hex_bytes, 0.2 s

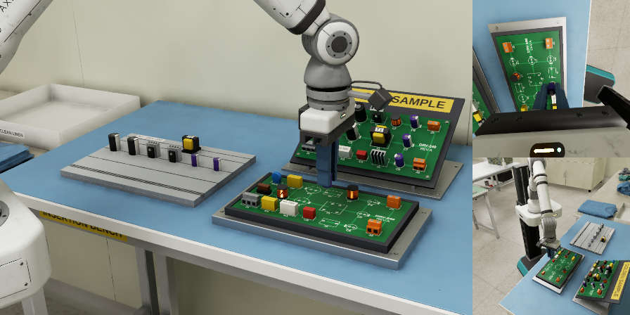R 126 438 948, -1 100 0, -51 -1 -86, 15. Base. Camera 553, -2 39 92, 100 5 0

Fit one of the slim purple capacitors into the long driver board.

97E81F8E0800800800FFF800800800
